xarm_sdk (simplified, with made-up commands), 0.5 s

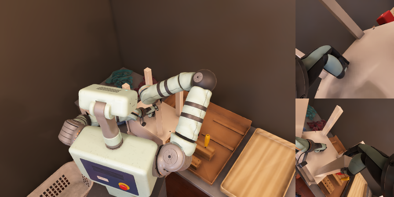R 379 -19 475, 1 0 -100, 100 -9 1, 25, tips -1 21 102, 19 55 105, 4 63 106. L 511 48 243, 36 -23 -90, -78 46 -43, 0, tips 18 -37 68, 14 -43 105, 5 -37 62. Base. Camera -427 -367 1373, 65 32 -69, 36 -93 -9
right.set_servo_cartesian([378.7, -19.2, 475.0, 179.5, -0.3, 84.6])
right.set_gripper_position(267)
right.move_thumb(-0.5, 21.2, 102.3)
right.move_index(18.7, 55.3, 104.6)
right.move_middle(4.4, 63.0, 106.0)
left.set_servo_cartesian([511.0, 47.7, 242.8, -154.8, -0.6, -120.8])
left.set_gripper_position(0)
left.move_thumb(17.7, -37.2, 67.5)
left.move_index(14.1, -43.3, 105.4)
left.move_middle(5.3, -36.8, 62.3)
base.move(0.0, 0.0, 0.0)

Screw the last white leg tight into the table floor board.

right.set_servo_cartesian([379.6, -21.7, 474.4, 179.6, -0.3, 87.1])
right.set_gripper_position(120)
right.move_thumb(24.8, 69.9, 68.8)
right.move_index(16.7, 24.9, 87.8)
right.move_middle(4.3, 37.3, 95.0)
left.set_servo_cartesian([512.1, 46.5, 242.1, -154.9, -0.7, -120.8])
left.move_thumb(17.8, -37.3, 67.1)
left.move_index(14.4, -40.6, 103.6)
left.move_middle(4.4, -36.4, 62.3)
